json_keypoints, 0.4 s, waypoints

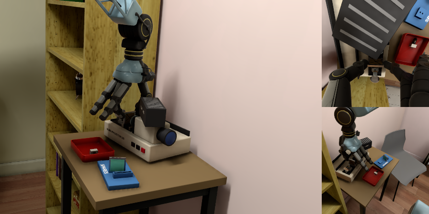R 580 -148 930, 0 0 -100, -97 -26 0, 38, tips 0 -31 175, 30 119 162, 0 30 177, -30 119 162. Camera 193 -1192 1261, 42 87 -27, 91 -41 9
{"arm": {"points": [579.9, -147.9, 1050.5, 607.9, -140.6, 930.5, 552.3, -155.3, 930.4], "thumb": [0.0, -30.8, 175.3], "index": [30.3, 118.6, 162.4], "middle": [0.0, 30.0, 177.4], "ring": [-30.3, 118.6, 162.4]}}

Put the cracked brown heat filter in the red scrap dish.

{"arm": {"points": [556.3, -150.7, 1081.4, 577.0, -145.3, 961.5, 535.9, -156.1, 961.4], "thumb": [0.0, -6.8, 166.5], "index": [30.3, 109.5, 169.4], "middle": [0.0, -8.5, 161.6], "ring": [-30.3, 109.5, 169.4]}}
